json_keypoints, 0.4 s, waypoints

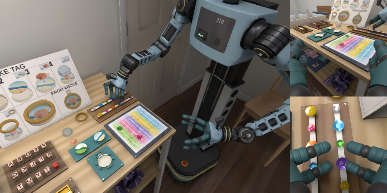R 569 -154 860, 61 11 -78, 16 -99 -1, 20, tips 19 -18 109, 19 18 109, -19 19 109, -19 -19 109. L 382 241 925, 82 -57 -7, -57 -82 -2, 112, tips 19 66 131, 19 -66 131, -19 -66 131, -19 66 131. Base. Camera 762 541 1500, -38 -64 -66, -88 48 4
{"right": {"points": [495.5, -166.3, 954.3, 565.6, -133.6, 860.4, 572.3, -173.5, 860.2], "thumb": [18.6, -18.5, 109.1], "index": [18.6, 18.2, 109.1], "middle": [-18.6, 18.7, 108.8], "ring": [-18.6, -18.7, 109.3]}, "left": {"points": [283.9, 308.6, 933.2, 344.9, 186.4, 923.4, 419.9, 294.7, 925.9], "thumb": [18.6, 66.1, 131.0], "index": [18.6, -66.1, 131.0], "middle": [-18.6, -66.1, 131.0], "ring": [-18.6, 66.1, 131.0]}, "base": [0.0, 0.0, 0.000]}

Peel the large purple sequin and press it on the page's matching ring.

{"right": {"points": [495.1, -172.7, 942.3, 566.2, -141.8, 848.4, 572.1, -182.0, 848.5], "thumb": [18.6, -18.0, 109.0], "index": [18.6, 17.6, 109.0], "middle": [-18.6, 19.3, 109.3], "ring": [-18.6, -19.0, 108.8]}, "left": {"points": [284.0, 308.8, 933.2, 345.0, 186.7, 923.5, 419.9, 294.9, 925.7]}, "base": [0.0, 0.1, 0.000]}
